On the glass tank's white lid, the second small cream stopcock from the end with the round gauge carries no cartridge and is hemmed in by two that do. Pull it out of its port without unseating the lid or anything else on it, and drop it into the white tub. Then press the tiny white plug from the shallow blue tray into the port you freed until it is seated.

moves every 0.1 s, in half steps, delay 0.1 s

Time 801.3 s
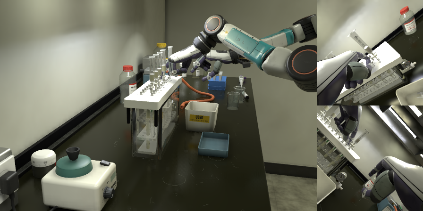C517 R544566567442580514419441501020t515520622i515575623m506536587r491531578l482532570e660525605 L522564527488599502598512484000t533422595i528390616m506471574r492474569l481471564e602540459

L509500498
L509498498
L507498497
L507500497
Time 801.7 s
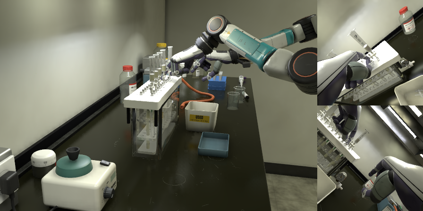C517 R544566567442580514419441501020t515520622i515575623m506536587r491531578l482532570e660525605 L524565527488599502598512484000t533422595i528390616m506471574r492474569l481471564e602541458

L509498498
L505498497
L500500500
hold
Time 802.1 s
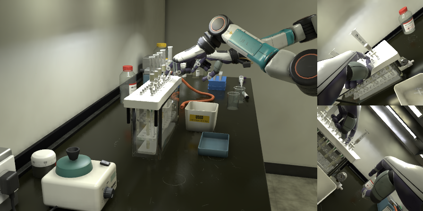C517 R544566567442580514419441501020t515520622i515575623m506536587r491531578l482532570e660524605 L525564526488599502598512484000t533422595i529390616m506471574r492474569l481471564e603542457

hold
hold
hold
hold
